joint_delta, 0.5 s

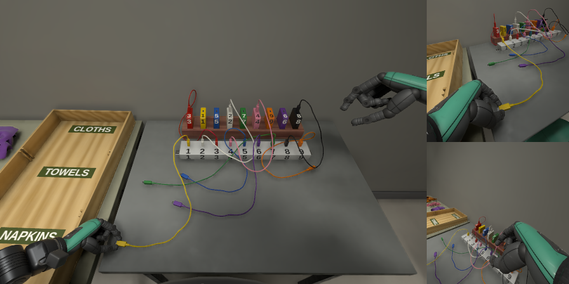R joints -2 50 24 113 96 -73 -5, 423 -301 354, 4 57 -82, 90 33 27, 13, tips 15 27 125, 15 67 126, 6 44 74, -10 40 66, -22 39 59. L joints -37 78 -23 110 32 4 59, 254 279 16, -7 -49 -87, -99 10 2, 1, tips 15 -36 124, 16 -59 125, 6 -44 69, -9 -40 61, -21 -40 55. Torso joints 388. Base. Head 0 48. Camera 85 0 644, 66 0 -75, 0 -100 0

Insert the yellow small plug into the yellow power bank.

R501500499500499501501499t500500500i500500500m500500500r500500499l500500499 L344520664545531489484499t501493498i501508497m500500495r499500496l500499496 B500500500 E499499
